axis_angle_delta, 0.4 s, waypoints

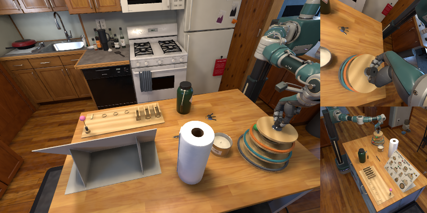R 545 -484 217, 20 -9 -98, -86 45 -22, 26, tips 14 25 124, 24 65 126, 6 67 125, -10 43 56, -22 42 51. Base. Camera 870 -1038 667, -76 12 -64, 19 98 -4

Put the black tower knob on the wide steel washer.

position: 0.0 0.0 -1.1; gripper: 1.1; thumb: 0.3 2.1 -0.6; index: -0.1 -1.0 -0.3; middle: -0.1 -1.1 -0.4; ring: 0.0 -0.1 0.0; little: 0.0 0.0 0.0
base: 0.0 0.0 0.0
